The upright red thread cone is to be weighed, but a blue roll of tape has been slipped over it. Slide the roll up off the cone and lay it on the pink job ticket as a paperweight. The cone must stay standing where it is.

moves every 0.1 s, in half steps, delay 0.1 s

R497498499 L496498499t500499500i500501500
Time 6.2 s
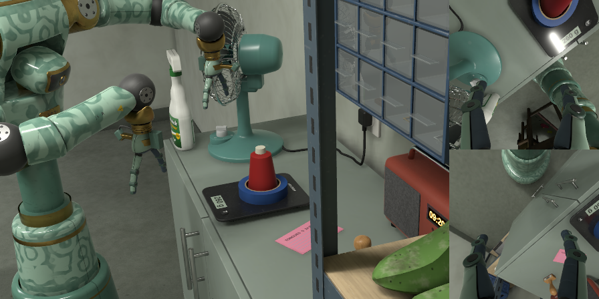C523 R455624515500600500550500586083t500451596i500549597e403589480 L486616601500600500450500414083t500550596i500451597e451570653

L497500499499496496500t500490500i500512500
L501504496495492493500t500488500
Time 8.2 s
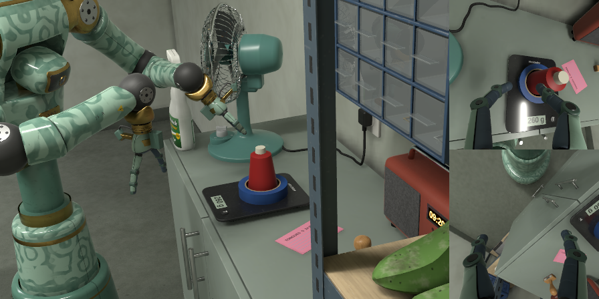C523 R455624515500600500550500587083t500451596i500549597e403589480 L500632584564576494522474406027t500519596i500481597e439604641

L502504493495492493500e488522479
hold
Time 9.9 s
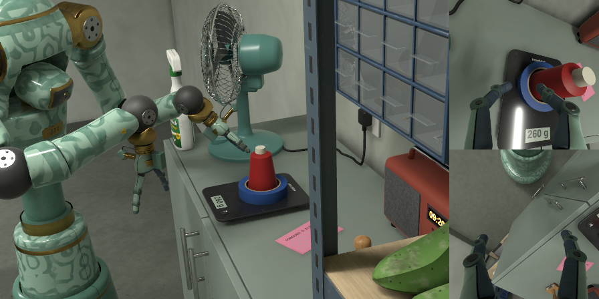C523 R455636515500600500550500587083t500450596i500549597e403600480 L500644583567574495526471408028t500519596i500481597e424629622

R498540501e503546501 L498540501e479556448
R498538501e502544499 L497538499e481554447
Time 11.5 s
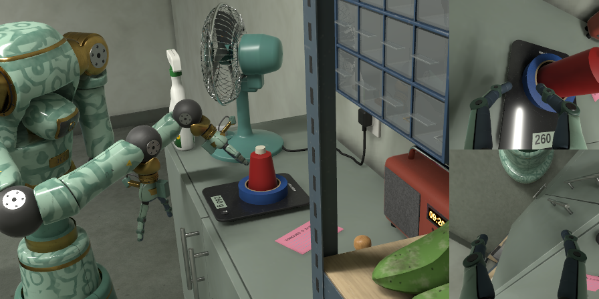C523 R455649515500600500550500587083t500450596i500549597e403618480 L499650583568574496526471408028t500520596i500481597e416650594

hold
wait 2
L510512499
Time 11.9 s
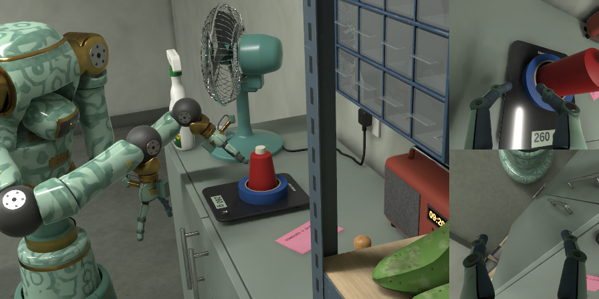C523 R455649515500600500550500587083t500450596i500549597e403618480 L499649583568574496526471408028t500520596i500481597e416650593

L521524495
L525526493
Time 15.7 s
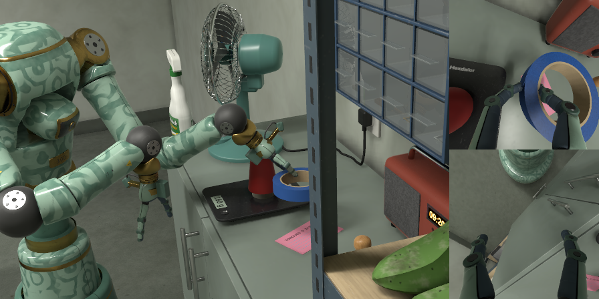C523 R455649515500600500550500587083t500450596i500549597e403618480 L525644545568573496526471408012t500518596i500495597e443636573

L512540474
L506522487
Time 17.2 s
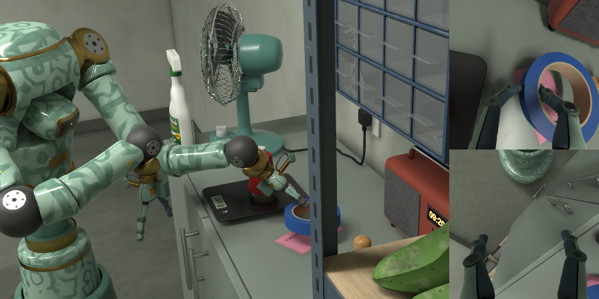C523 R455649515500600500550500587083t500450596i500549597e403618480 L529658539568573498526473407012t500518596i500495597e445635572

L501522502
L499516503
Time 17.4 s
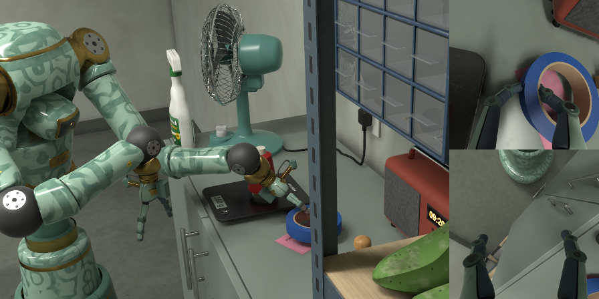C523 R455649515500600500550500587083t500450596i500549597e403618480 L530661539568573499526474407012t500518596i500495597e446634572

L497508503
hold
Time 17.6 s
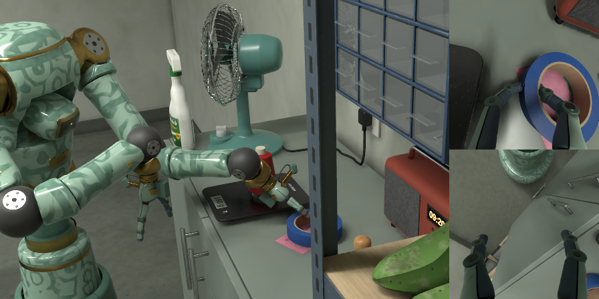C523 R455649515500600500550500587083t500450596i500549597e403618480 L530663539568573499526475407012t500518596i500495597e446635572

hold
Lt500488496i500519488
L500494500t500496499i500507497
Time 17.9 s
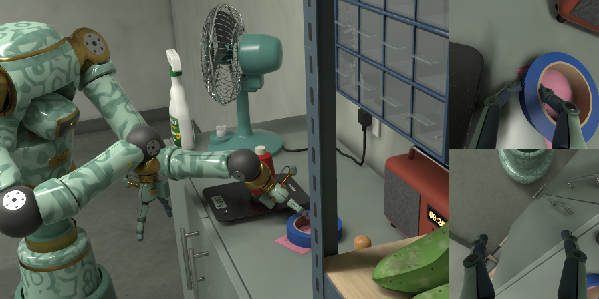C523 R455649515500600500550500587083t500450596i500549597e403618480 L530664539568573499526475407012t500518596i500495597e446635572

L500486500t500501500i500499500
L497476499t500503500i500497500
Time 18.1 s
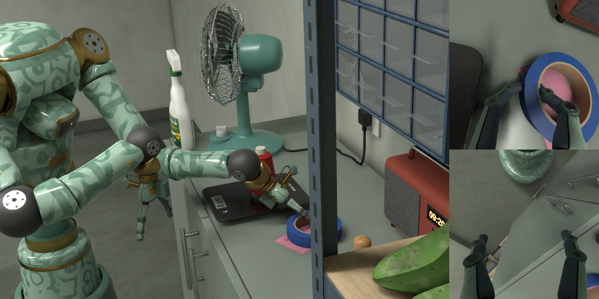C523 R455649515500600500550500587083t500450596i500549597e403618480 L530664539568573499526475407013t500518596i500495597e446634572

L491466499t500504500i500495500
L484458497t500501500i500493500
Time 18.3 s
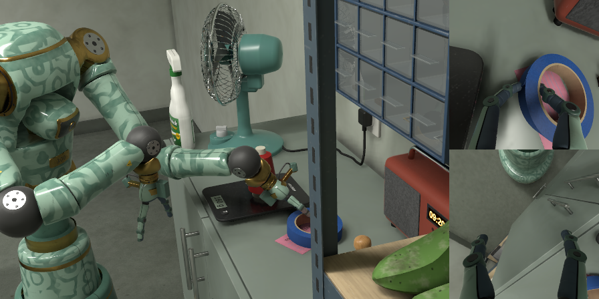C523 R455649515500600500550500587083t500450596i500549597e403618480 L530661539568573499526475407017t500520596i500493597e446634572

L473456495t500507500i500486500
L462452490t500506500i500489500
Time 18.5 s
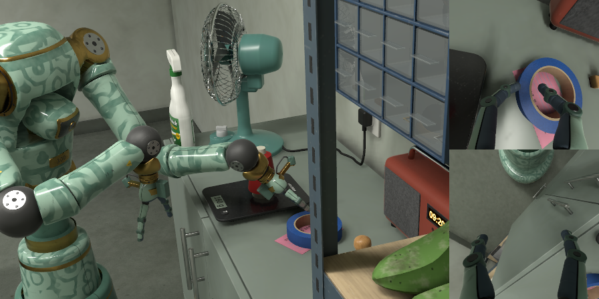C523 R455649515500600500550500587083t500450596i500549597e403618480 L528657538568573499526474407021t500522596i500490597e445634571

L454450489t500517500i500480500e480506490
L451450488t500505500i500492500e480506490
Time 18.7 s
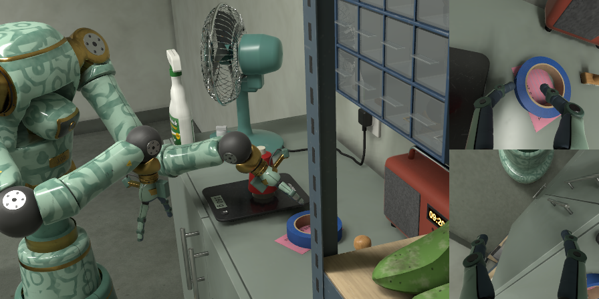C523 R455649515500600500550500587083t500450596i500549597e403618480 L524652537569573499526474407033t500526596i500482597e442635570

L459458491t500510500i500486500
L470468494t500502499
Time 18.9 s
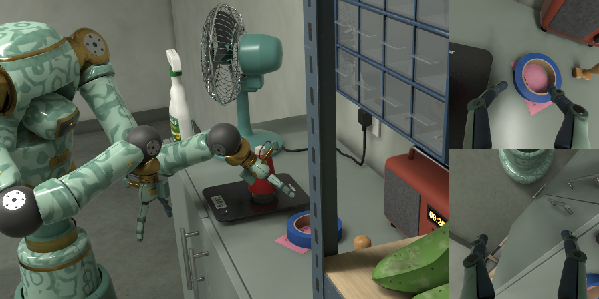C523 R455649515500600500550500587083t500450596i500549597e403618480 L519646536569573499526474407050t500534597i500473597e440636569

L484482497t500502500
hold
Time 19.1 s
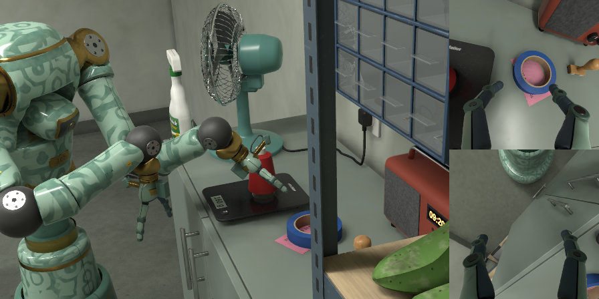C523 R455649514500600500550500587083t500450596i500549597e403618480 L516643535569573499526474407057t500536597i500468598e438636567

hold
hold
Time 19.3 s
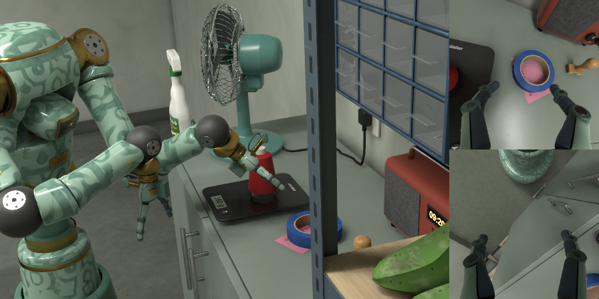C523 R455649514500600500550500587083t500450596i500549597e403618480 L515642534568573499526474407060t500536596i500465597e438636567

hold
hold
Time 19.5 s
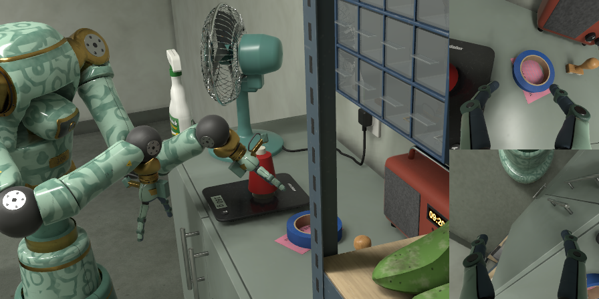C523 R455649515500600500550500587083t500450596i500549597e403618480 L515642534568573499526475407060t500536597i500465597e438636567

hold
hold
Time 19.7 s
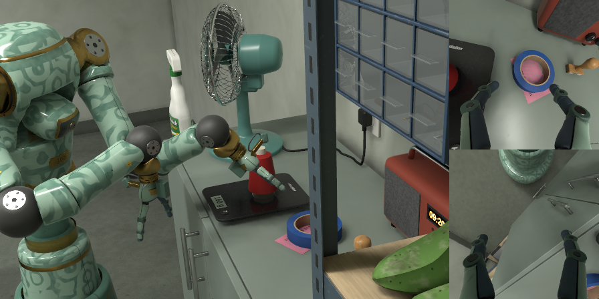C523 R455649515500600500550500587083t500450596i500549597e403618480 L515642534568573499526475407060t500536597i500465597e438636567

hold
hold
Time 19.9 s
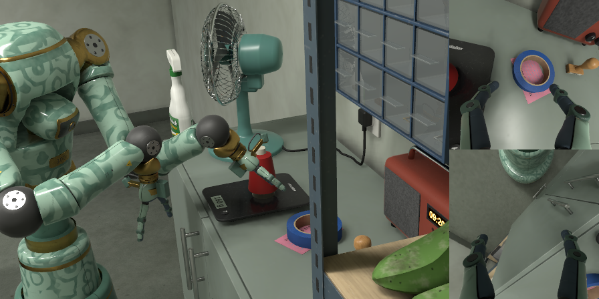C523 R455649515500600500550500587083t500450596i500549597e403618480 L515642534568573499526475407060t500536597i500465597e438636567

done
